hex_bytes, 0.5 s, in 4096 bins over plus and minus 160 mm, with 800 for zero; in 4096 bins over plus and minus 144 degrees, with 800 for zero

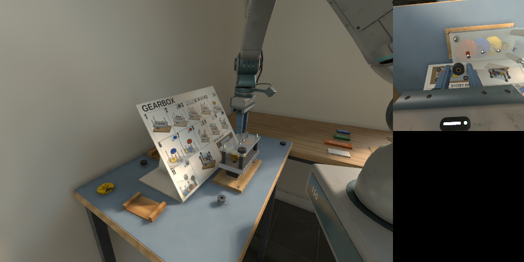R 162 244 628, -1 100 0, -56 -1 -83, 33. Base. Camera 1231, -1 37 93, 100 1 0

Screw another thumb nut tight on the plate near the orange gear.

7DF7E87EA7FF803687B2A800800800
